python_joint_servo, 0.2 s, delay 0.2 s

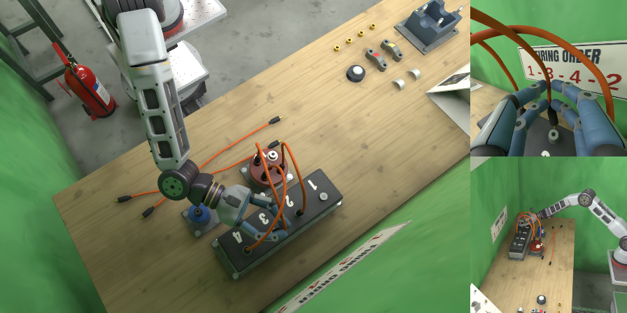R joints 22 52 80 110 57 -41, 1118 -122 202, 85 51 -14, 50 -86 -7, 3, tips 18 -8 148, 18 11 148, -18 11 148, -18 -7 148. Torso joints 394. Base. Camera 1145 -248 926, -29 18 -94, 56 83 -2
arm.servo_j([0.384, 0.900, 1.395, 1.928, 1.002, -0.715])
arm.gripper.move(0.003)
arm.move_thumb(0.018, -0.008, 0.148)
arm.move_index(0.018, 0.011, 0.148)
arm.move_middle(-0.018, 0.011, 0.148)
arm.move_ring(-0.018, -0.007, 0.148)
torso.move(0.394)
base.move(0.000, 0.000, 0.000)

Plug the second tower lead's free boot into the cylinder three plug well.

arm.servo_j([0.407, 0.980, 1.425, 2.104, 1.229, -0.786])
arm.gripper.move(0.000)
arm.move_thumb(0.018, 0.021, 0.131)
arm.move_index(0.018, -0.027, 0.124)
arm.move_middle(-0.018, -0.029, 0.123)
arm.move_ring(-0.018, 0.033, 0.121)
